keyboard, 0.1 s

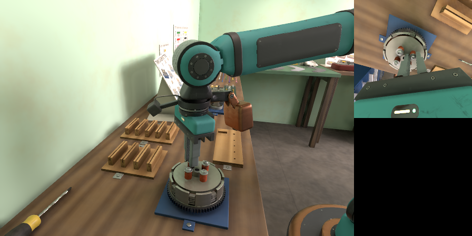R 38 284 420, 0 100 0, -37 0 93, 17. Camera 371, 0 39 92, 100 -1 0

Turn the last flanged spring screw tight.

> q6 x16
